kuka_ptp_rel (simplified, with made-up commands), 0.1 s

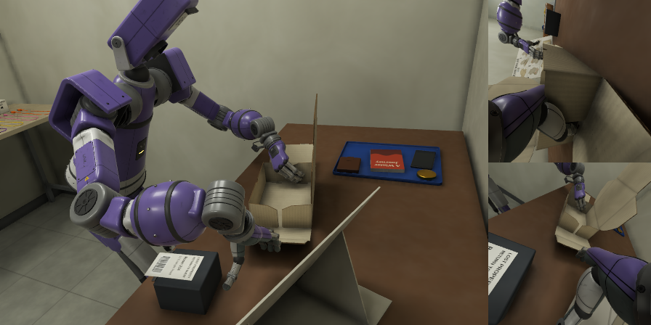R joints 76 51 -29 71 83 -96 -72, 524 -372 79, -4 -17 -98, 20 96 -17, 96, tips 16 -36 106, 21 130 107, 4 131 108, -12 131 104. L joints 47 45 -34 113 48 -45 -59, 531 138 22, 69 7 -72, -10 99 0, 0, tips 15 -38 124, 21 -50 125, 3 -51 125, -12 -50 122. Torso joints 400. Base. Camera 750 -905 611, -33 84 -43, 94 31 -11

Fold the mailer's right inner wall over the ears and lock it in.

R: PTP_REL {A1 -2.06, A2 -0.90, A3 -0.27, A4 1.52, A5 -0.73, A6 2.07, A7 1.11}
L: GRIP(0.5)
